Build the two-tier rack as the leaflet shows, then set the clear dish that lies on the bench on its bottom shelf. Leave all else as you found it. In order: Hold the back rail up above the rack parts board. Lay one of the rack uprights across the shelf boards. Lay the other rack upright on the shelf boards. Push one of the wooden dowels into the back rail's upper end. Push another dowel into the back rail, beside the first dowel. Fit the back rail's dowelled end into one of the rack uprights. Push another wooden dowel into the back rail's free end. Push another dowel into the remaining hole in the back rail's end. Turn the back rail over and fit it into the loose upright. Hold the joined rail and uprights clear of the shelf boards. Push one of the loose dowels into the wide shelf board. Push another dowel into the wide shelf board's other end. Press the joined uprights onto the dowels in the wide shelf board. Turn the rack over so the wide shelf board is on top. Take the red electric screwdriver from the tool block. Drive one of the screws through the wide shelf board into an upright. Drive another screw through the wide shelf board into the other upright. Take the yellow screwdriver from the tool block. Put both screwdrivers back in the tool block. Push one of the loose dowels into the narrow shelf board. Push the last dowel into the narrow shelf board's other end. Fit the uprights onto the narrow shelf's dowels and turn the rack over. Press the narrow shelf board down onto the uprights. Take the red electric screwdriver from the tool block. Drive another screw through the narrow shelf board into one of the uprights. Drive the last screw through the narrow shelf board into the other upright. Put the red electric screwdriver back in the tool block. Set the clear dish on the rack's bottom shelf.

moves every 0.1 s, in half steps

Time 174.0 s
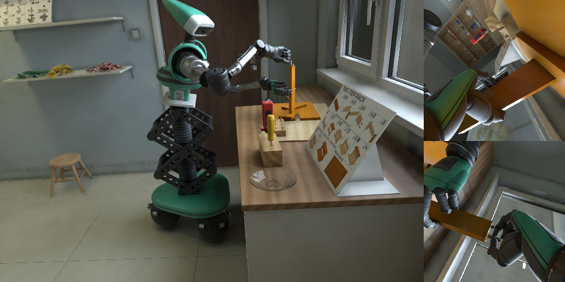C520 R603553667586545477525500597000t518536606i519554607m507543568r490541561l479540555e505552592 L602588669586500449551502586054t515489624i524420626m506420625r490457556l478458551e512597770

R500506500
R500504500
R500504500
hold
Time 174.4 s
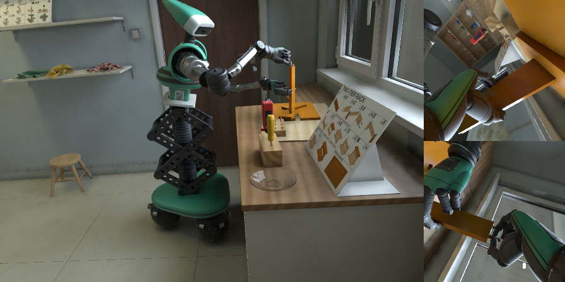C520 R603554667586545477525500597000t518536606i519554608m507543568r490541561l479540555e504553592 L602588669586500449551502586054t515489624i524420626m506420625r490457556l478458551e512597770

hold
hold
R500502500t500503499i500497499
Rt501505498i501496498m500501498r500500498l500501499
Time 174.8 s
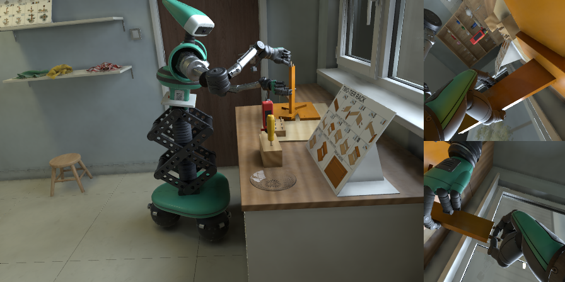C520 R603554667586545477525500597000t518536606i519555608m507543568r490541561l479540555e504553592 L602588669586500449551502586054t515489624i524420626m506420625r490457556l478458551e512597770

R500504500m500500497r500501497l500501498
Ri501495498m500500497
R502504499t501506497i501494497m500501497r500501498l500501498
R502506499t501507496i501493496r500501498
